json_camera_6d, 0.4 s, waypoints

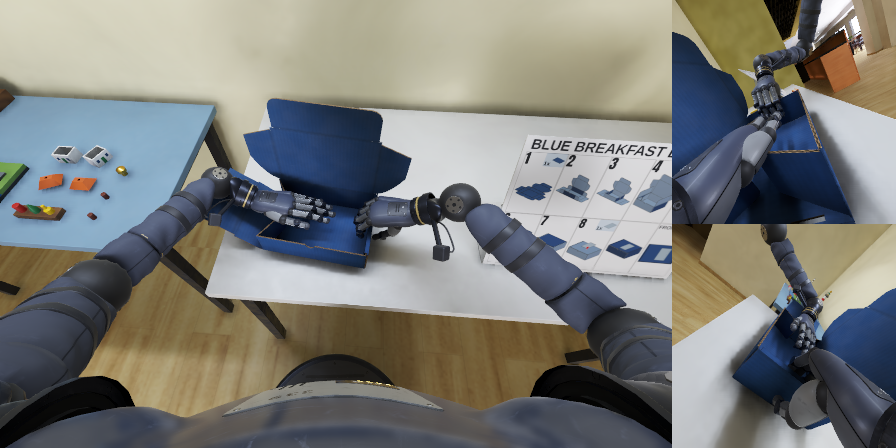R 84 27 685, -23 43 87, -95 -28 -12, 18, tips 16 35 122, 21 69 125, 4 67 125, -13 68 122, -27 78 109. L -98 19 729, 42 64 64, -90 22 38, 28, tips 51 -105 74, 27 -143 97, 4 -153 102, -18 -145 97, -40 -121 88. Base. Head -1 58. Camera 636, 0 -53 -85
{"right": {"position": [0.084, 0.027, 0.685], "rotation": [-0.195, 0.860, -0.471, -0.953, -0.279, -0.115], "gripper": 0.018, "thumb": [0.016, 0.035, 0.122], "index": [0.021, 0.069, 0.125], "middle": [0.004, 0.067, 0.125], "ring": [-0.013, 0.068, 0.122], "little": [-0.027, 0.078, 0.109]}, "left": {"position": [-0.098, 0.019, 0.729], "rotation": [-0.104, 0.734, -0.671, -0.901, 0.216, 0.376], "gripper": 0.028, "thumb": [0.051, -0.105, 0.074], "index": [0.027, -0.143, 0.097], "middle": [0.004, -0.153, 0.102], "ring": [-0.018, -0.145, 0.097], "little": [-0.040, -0.121, 0.088]}, "base": [0.000, 0.000, 0.000], "head": [-0.021, 1.017]}

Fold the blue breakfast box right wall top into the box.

{"right": {"position": [0.083, 0.023, 0.683], "rotation": [-0.198, 0.858, -0.474, -0.967, -0.249, -0.047], "gripper": 0.026, "thumb": [0.015, 0.026, 0.124], "index": [0.021, 0.068, 0.125], "middle": [0.004, 0.068, 0.125], "ring": [-0.013, 0.070, 0.122], "little": [-0.027, 0.071, 0.110]}, "left": {"position": [-0.099, 0.023, 0.734], "rotation": [-0.104, 0.719, -0.687, -0.897, 0.231, 0.378], "gripper": 0.029, "thumb": [0.051, -0.105, 0.074], "index": [0.027, -0.143, 0.097], "middle": [0.004, -0.153, 0.102], "ring": [-0.018, -0.145, 0.097], "little": [-0.040, -0.123, 0.085]}, "base": [0.000, 0.000, 0.000], "head": [-0.021, 1.017]}
